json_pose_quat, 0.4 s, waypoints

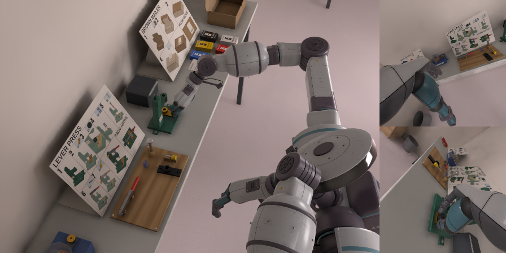R 647 -568 33, 42 -11 -90, 46 88 10, 7, tips 21 37 153, 31 74 154, 8 55 78. L 390 88 346, 0 0 -100, -100 0 0, 119, tips 21 14 152, 30 -130 154, 6 -130 154. Base. Camera 497 734 1460, 4 -65 -76, -100 -6 -1
{"right": {"position": [0.647, -0.568, 0.033], "rotation": [0.225, 0.242, 0.944, -0.003], "gripper": 0.007, "thumb": [0.021, 0.037, 0.153], "index": [0.031, 0.074, 0.154], "middle": [0.008, 0.055, 0.078]}, "left": {"position": [0.390, 0.088, 0.346], "rotation": [0.000, 0.707, -0.707, 0.000], "gripper": 0.119, "thumb": [0.021, 0.014, 0.152], "index": [0.030, -0.130, 0.154], "middle": [0.006, -0.130, 0.154]}, "base": [0.000, 0.000, 0.000]}

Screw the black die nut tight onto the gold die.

{"right": {"position": [0.649, -0.570, 0.031], "rotation": [0.229, 0.245, 0.942, -0.006], "gripper": 0.000, "thumb": [0.025, 0.070, 0.140], "index": [0.029, 0.046, 0.141]}, "left": {"position": [0.391, 0.087, 0.346]}, "base": [0.000, 0.000, 0.001]}
